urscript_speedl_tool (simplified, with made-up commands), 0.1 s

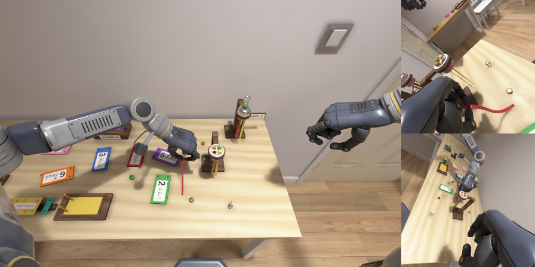R 299 361 269, -1 100 0, -91 -1 42, 6, tips 18 32 106, 18 62 108, 7 43 74, -10 40 66, -21 39 60. L -53 539 343, 0 100 1, -99 0 11, 1, tips 17 -35 106, 18 -58 108, 7 -44 67, -10 -41 60, -22 -41 55. Base. Head 0 49. Camera 657, 0 76 65, 100 0 0

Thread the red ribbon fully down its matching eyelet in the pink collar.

right: speedl(in_tool([0.000, 0.000, 0.000, 0.00, 0.00, 0.00]), a=5)
right: rq_move(239)
right: set_thumb([0.000, 0.000, 0.000])
right: set_index([0.000, 0.000, 0.000])
right: set_middle([0.000, 0.000, 0.000])
right: set_ring([0.000, 0.000, 0.000])
right: set_little([0.000, 0.000, 0.000])
left: speedl(in_tool([0.001, 0.002, -0.238, 0.00, -0.02, -0.04]), a=5)
left: rq_move(253)
left: set_thumb([0.000, 0.000, 0.000])
left: set_index([0.000, 0.000, 0.000])
left: set_middle([0.000, 0.000, 0.000])
left: set_ring([0.000, 0.000, 0.000])
left: set_little([0.000, 0.000, 0.000])
set_base([0.000, 0.000, 0.00])
set_head([0.00, 0.00])
